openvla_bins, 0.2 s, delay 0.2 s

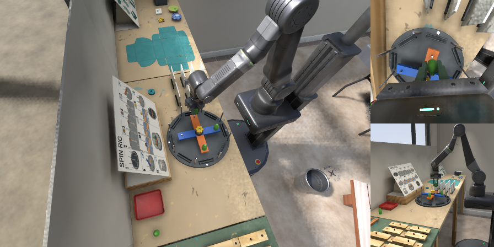R 53 -66 928, -2 48 88, 81 -51 30, 25. Base. Camera 917, 2 -47 -88

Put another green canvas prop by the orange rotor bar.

128 129 131 128 128 128 30 128 128 128
